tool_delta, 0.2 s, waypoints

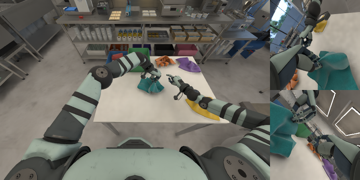R 269 539 440, -23 78 58, -27 -62 73, 0, tips 27 65 79, 24 92 102, 4 34 54, -9 32 50. L 148 518 426, 4 100 -1, -100 4 2, 4, tips 12 -24 105, 18 -41 105, 3 -41 106, -10 -39 103. Base. Head 0 56. Camera 1411, 0 83 56, 100 0 0

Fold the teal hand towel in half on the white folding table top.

R500500500t500500501i500501500m500500500r500500500 L505499517504500500496t504468486i498519490m501511494r500500499 B500500500 E500502
